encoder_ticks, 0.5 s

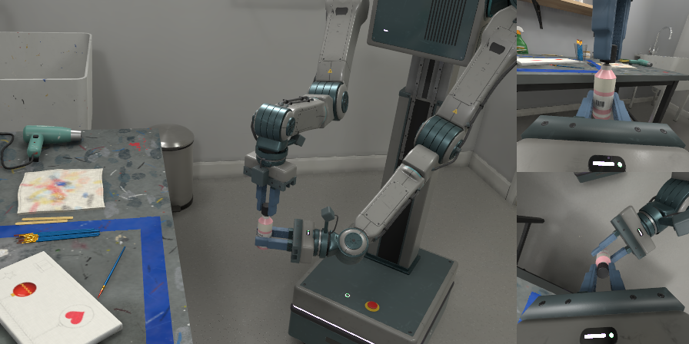R joints 41 -13 63 -10 -104 -167, 702 -104 848, 0 0 -100, 11 99 0, 21. L joints 33 -13 28 99 -55 56, 706 -110 768, 45 -89 0, -89 -45 0, 31. Torso joints 776. Camera 1645 416 1525, -76 -44 -48, -54 84 7
2515,1898,2762,1935,861,144,21,2429,1902,2365,3175,1417,2683,31,776

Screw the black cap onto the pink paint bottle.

2511,1899,2753,1935,877,610,9,2428,1902,2366,3175,1417,2683,22,776
